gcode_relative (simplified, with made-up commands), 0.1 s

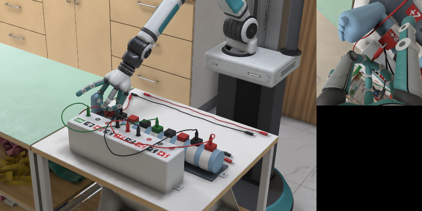R 736 -180 118, 58 -22 -78, 29 96 -6, 0, tips 0 -7 135, 104 -34 137, 6 5 135, -6 6 135, -99 -32 139. Base. Camera 1972 957 1006, -72 -52 -46, -59 81 1

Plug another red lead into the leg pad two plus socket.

G91 G1 X-3.3 Y-2.0 Z3.8 A0.4 B1.5 C0.0 S0.0
